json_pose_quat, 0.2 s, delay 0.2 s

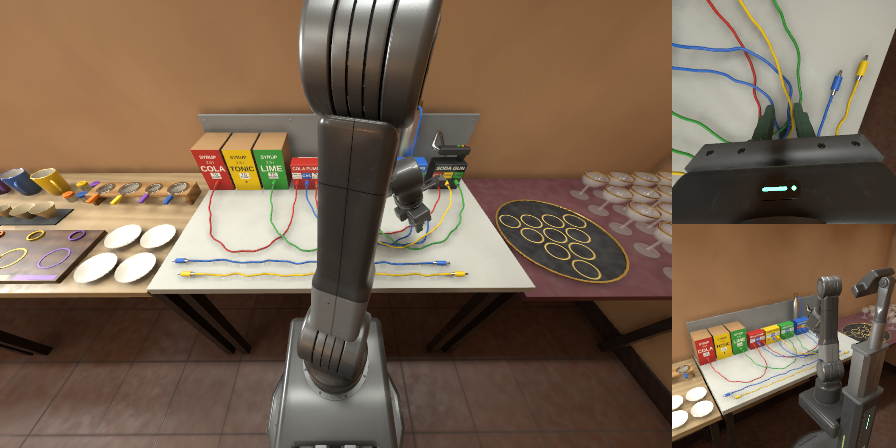R 399 -251 95, 16 -39 -91, -93 -36 -1, 27. Base. Head 0 46. Camera -89 -1 600, 70 0 -72, 0 -100 0
{"arm": {"position": [0.399, -0.251, 0.095], "rotation": [0.117, 0.805, -0.554, 0.179], "gripper": 0.027}, "base": [0.000, 0.000, 0.000], "head": [-0.003, 0.799]}

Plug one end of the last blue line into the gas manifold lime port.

{"arm": {"position": [0.333, -0.287, 0.078], "rotation": [0.147, 0.715, -0.665, 0.159]}}
